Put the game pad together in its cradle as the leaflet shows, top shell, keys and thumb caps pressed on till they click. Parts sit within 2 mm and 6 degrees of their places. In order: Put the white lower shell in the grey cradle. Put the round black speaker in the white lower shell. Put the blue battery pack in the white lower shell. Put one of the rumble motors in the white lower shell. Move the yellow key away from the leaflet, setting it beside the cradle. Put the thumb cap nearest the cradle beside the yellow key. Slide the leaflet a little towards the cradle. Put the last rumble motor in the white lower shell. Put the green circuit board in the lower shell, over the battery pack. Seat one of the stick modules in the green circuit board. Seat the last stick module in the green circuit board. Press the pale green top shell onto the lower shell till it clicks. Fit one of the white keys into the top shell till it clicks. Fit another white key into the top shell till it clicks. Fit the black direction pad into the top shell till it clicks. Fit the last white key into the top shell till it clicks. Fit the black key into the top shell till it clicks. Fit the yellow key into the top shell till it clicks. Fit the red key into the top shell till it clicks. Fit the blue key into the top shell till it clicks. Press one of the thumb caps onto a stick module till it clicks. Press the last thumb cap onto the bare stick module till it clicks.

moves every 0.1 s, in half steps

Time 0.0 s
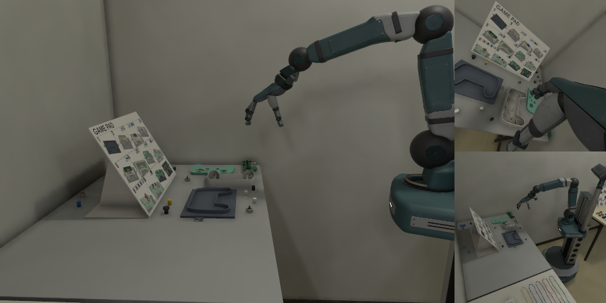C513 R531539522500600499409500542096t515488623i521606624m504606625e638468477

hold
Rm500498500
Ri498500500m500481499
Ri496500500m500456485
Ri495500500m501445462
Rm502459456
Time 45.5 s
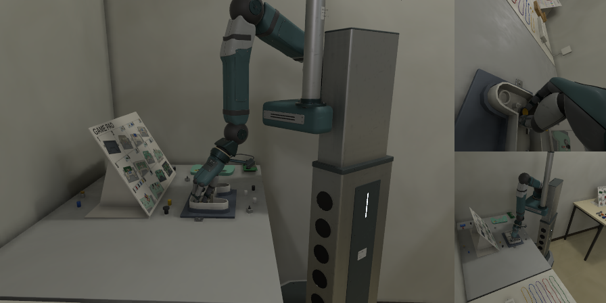C513 R479592477475595519438500421007t515531624i516561626m507545562e514454496

Rt500497500i500503500
Rt500495500i500505500
hold
Ri500505500
Ri499505500
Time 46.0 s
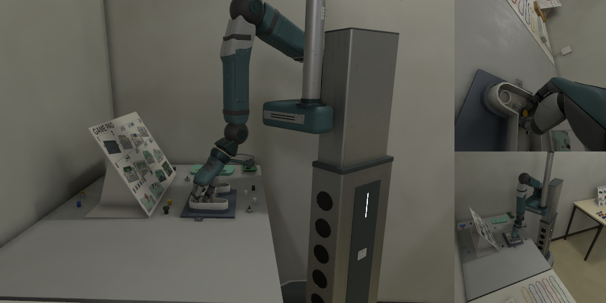C513 R479592477475595519438500421011t515528624i516562625m507545562e514454496

Rt500496501i499506501
Ri499507501
hold
Rt501495500i500508501
hold
R498498500i500509502
R498482500t500495501i499509502
R498462504500502498500t500488501i500518501m500499503
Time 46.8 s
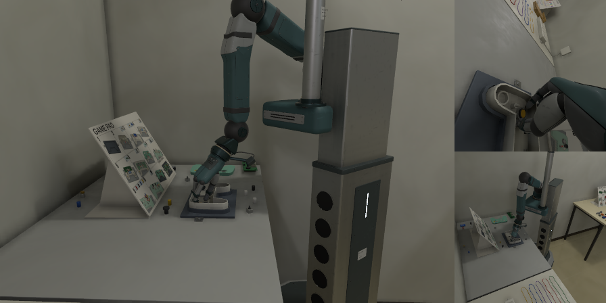C513 R479591477475595519438500421017t516524624i516567626m507545562e515452496

R495446518500506500500t500480500i500530498m500498507
R494446538500510500500t500485500i500518499m500498508
R488464563498516500500i500506499m500499507
R482486583498522500500i499496500m499501505
R478500591498524502500
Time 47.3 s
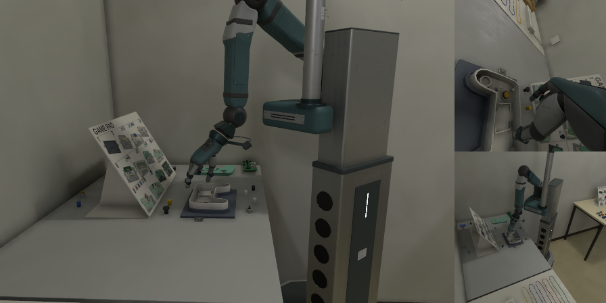C513 R476580492478595521427499431044t516507624i515588625m506543573e518442506

R480506587498524502500m500501502
R485506569498520500500
R489504551500514500500
R494502530
hold
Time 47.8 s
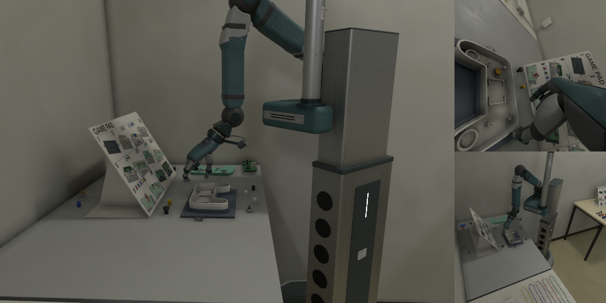C513 R473582505481595523419498441044t516506624i515587625m506544574e514443515

hold
hold
hold
hold
B496500502
B484500507
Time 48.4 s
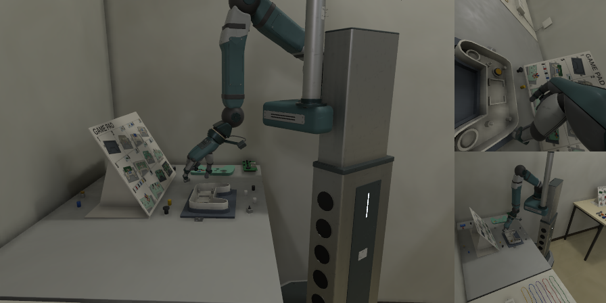C513 R474582504480595523420498441044t516506624i515587625m506544574e514443515

B469500512
R504498494500500502500 B455500515
R502498498 B448499518
B447499520
B452500518
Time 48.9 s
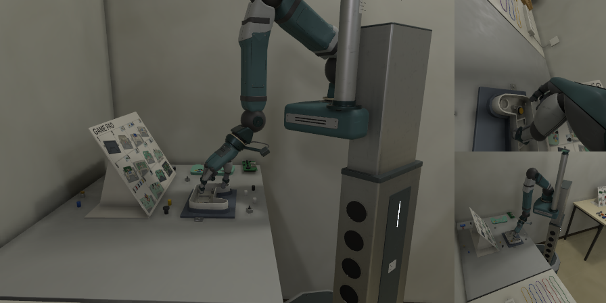C513 R490582475478595522424497435044t516506624i515587625m506544574e528443491

B462500514
B478500510
B496500506
B513500513
B528501528
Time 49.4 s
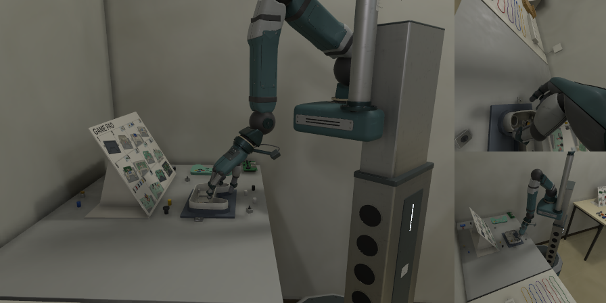C513 R494582467477595521426497432044t516506624i515587625m506544574e534443482

R500500498 B541502543
B551503551
B557503555
B558503554
B554503551
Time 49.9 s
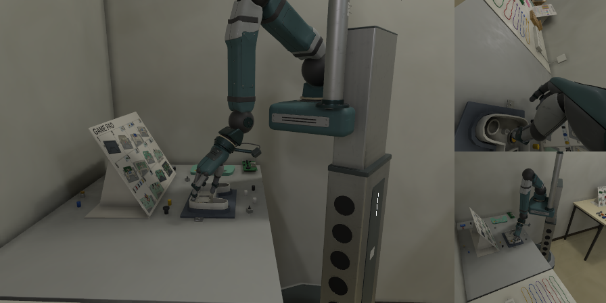C513 R482582466474595516439497421044t516506624i515587625m506544574e518443487

B546502544
B534501531
B520501518
hold
R502498500
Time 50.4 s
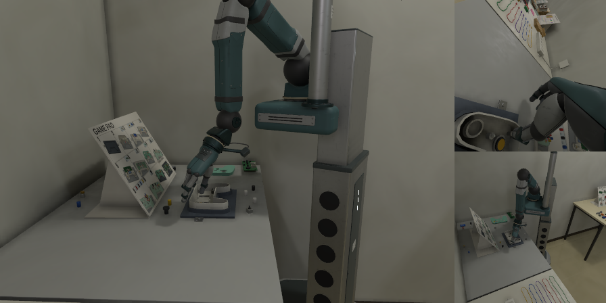C513 R475582464473595513448497415044t516506624i515587625m506544574e509443489

hold
hold
hold
hold
R500472506500502500500
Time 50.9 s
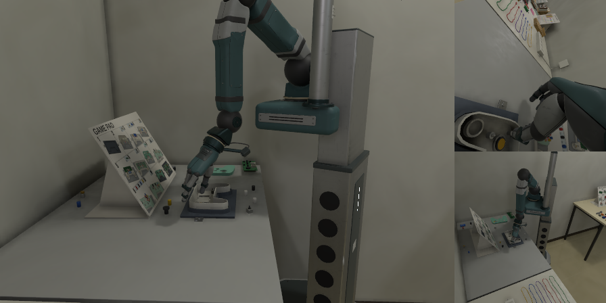C513 R475581465473595514448497415044t516506624i515587625m506544574e509443490

R497446516500504498500
R494430538502508496500
R488428561504514494500
R480440583507520492500
R476456597507524490500
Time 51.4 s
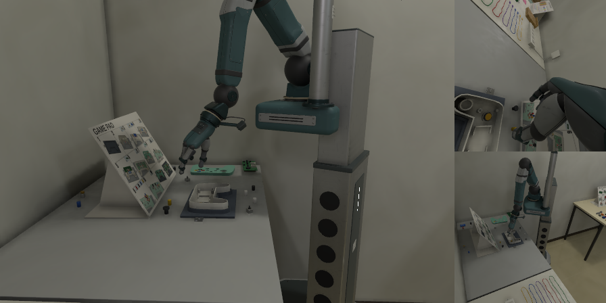C513 R473564479479596520437502422044t516506624i515587625m506544574e518428503

R473470604507526490500
R471478608507528490500
R469484610507528490500
R467490612507530490500
R467496612505530490500
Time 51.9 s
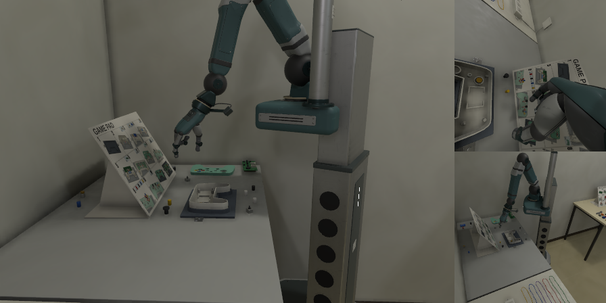C513 R466559507494596528420512441044t516506624i515587625m506544574e520422519

R464498614505528490500
R462500614505528492500
R462502614503528492500
R460504614503526492500
R460506614503526492500
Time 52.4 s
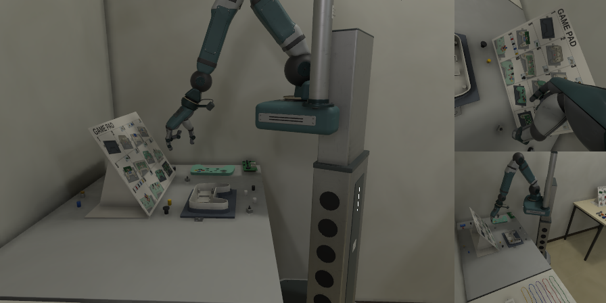C513 R457560535509595529409520464044t516506624i515587625m506544574e516423531

R460508614503524492500
R458510614500524494500
R457510611500522496500
R455512609500520496500
R453514607500520496500
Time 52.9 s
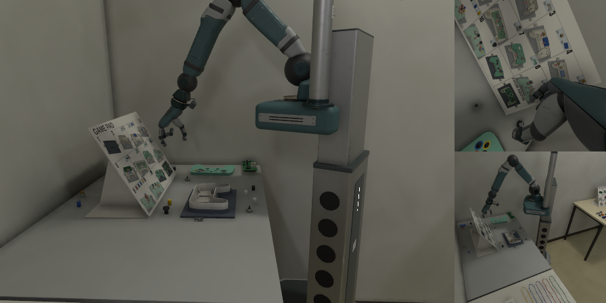C513 R445562563521594526405526483044t516506624i515587625m506544574e509430544

R451514607500518496500
R449516603500516498500
R445516599500516500500
R442518596500516500500
R438518592500514502500
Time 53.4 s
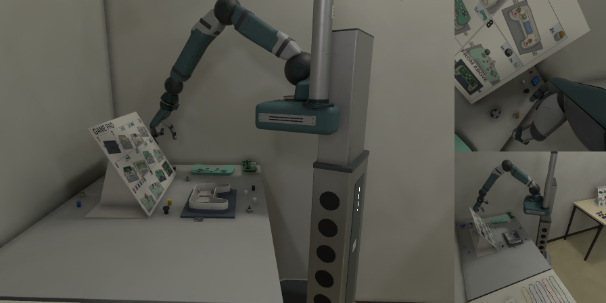C513 R431566589527594521404528498044t516506624i515587625m506544574e501442557

R432520586500512504500
R425522577502512506500
R417524567501512510500
R410526552501512514500
R404528530503510520500
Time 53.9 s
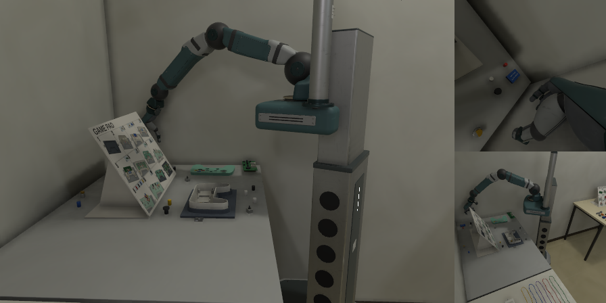C513 R409572606522596518403521509044t516506624i515587625m506544574e492463565

R402532504502508524500
R409538476502508526500
R423544457500506526500
R446546460501502520500
R470544470501500512500
